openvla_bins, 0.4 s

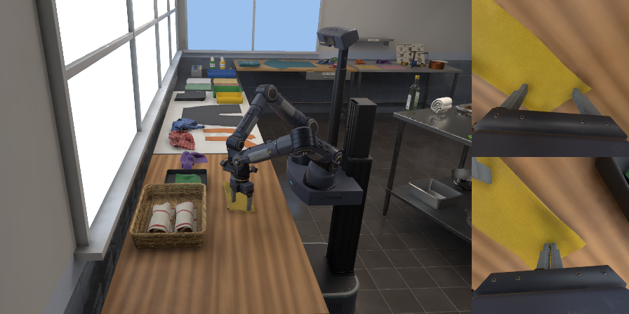R -7 139 1958, -2 92 39, -83 -23 51, 2. L 24 214 1781, -2 92 39, 68 30 -67, 91. Base. Camera 905, 2 -92 -39

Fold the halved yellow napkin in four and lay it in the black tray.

128 128 128 128 128 128 14 131 130 123 128 128 128 213 128 128 128
